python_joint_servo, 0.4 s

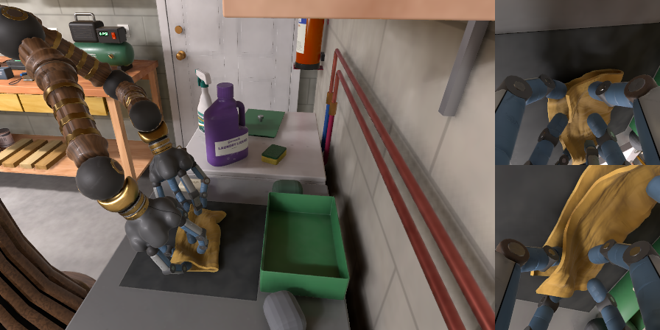R joints -62 84 120 98 135 58 115, 733 24 40, 39 29 -87, 90 7 43, 45, tips 0 -33 178, 33 0 179, 0 32 179, -33 0 179. L joints 64 49 -101 114 33 -72 -76, 681 174 41, 46 -18 -87, 57 81 14, 45, tips 0 32 179, 32 0 179, 0 -33 179, -32 0 179. Torso joints 434. Base. Camera 1006 -459 610, -21 82 -52, 97 25 0
right.servo_j([-1.090, 1.471, 2.102, 1.705, 2.363, 1.017, 2.005])
right.gripper.move(0.045)
right.move_thumb(0.000, -0.033, 0.178)
right.move_index(0.033, 0.000, 0.179)
right.move_middle(0.000, 0.032, 0.179)
right.move_ring(-0.033, 0.000, 0.179)
left.servo_j([1.118, 0.849, -1.754, 1.983, 0.583, -1.263, -1.319])
left.gripper.move(0.045)
left.move_thumb(0.000, 0.032, 0.179)
left.move_index(0.032, 0.000, 0.179)
left.move_middle(0.000, -0.033, 0.179)
left.move_ring(-0.032, 0.000, 0.179)
torso.move(0.434)
base.move(0.000, 0.000, 0.000)

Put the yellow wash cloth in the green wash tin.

right.servo_j([-1.093, 1.512, 2.060, 1.771, 2.263, 1.100, 2.009])
right.gripper.move(0.015)
right.move_thumb(0.000, -0.019, 0.173)
right.move_index(0.015, 0.000, 0.171)
right.move_middle(0.000, 0.015, 0.171)
right.move_ring(-0.015, 0.000, 0.171)
left.servo_j([1.118, 0.876, -1.706, 2.037, 0.661, -1.364, -1.274])
left.move_thumb(0.000, 0.032, 0.180)
left.move_middle(0.000, -0.032, 0.179)
left.move_ring(-0.033, 0.000, 0.179)
torso.move(0.436)
